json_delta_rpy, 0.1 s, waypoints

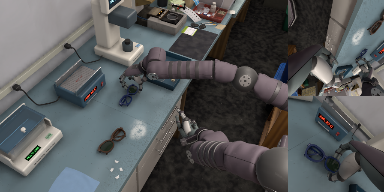R 886 -138 926, 2 0 -100, 99 10 2, 51, tips 15 10 140, 23 76 140, 6 77 139, -9 33 68, -22 32 60. L 598 -24 1018, 78 -62 5, -4 3 100, 18, tips 15 -18 139, 15 -67 141, 7 -35 80, -9 -32 70, -22 -32 62. Camera 380 660 1891, 33 -59 -73, -87 -49 0

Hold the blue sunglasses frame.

{"right": {"position": {"x": -0.3, "y": 0.1, "z": -0.7}, "rotation": {"roll": 0.3, "pitch": -0.5, "yaw": 0.0}, "grip": 0.57, "thumb": {"thumb_x": 0.0, "thumb_y": -9.0, "thumb_z": -1.0}, "index": {"index_x": 0.3, "index_y": 5.3, "index_z": 0.3}, "middle": {"middle_x": 0.0, "middle_y": 6.0, "middle_z": 1.0}, "ring": {"ring_x": 0.0, "ring_y": 0.5, "ring_z": 1.9}, "little": {"little_x": 0.0, "little_y": -0.1, "little_z": 2.0}}, "left": {"position": {"x": -0.2, "y": 0.8, "z": 0.1}, "thumb": {"thumb_x": 0.1, "thumb_y": 0.2, "thumb_z": 0.0}, "index": {"index_x": 0.0, "index_y": -0.2, "index_z": 0.0}, "middle": {"middle_x": -0.1, "middle_y": -0.2, "middle_z": -0.8}, "ring": {"ring_x": 0.0, "ring_y": 0.0, "ring_z": 0.1}, "little": {"little_x": 0.0, "little_y": -0.2, "little_z": -0.1}}}
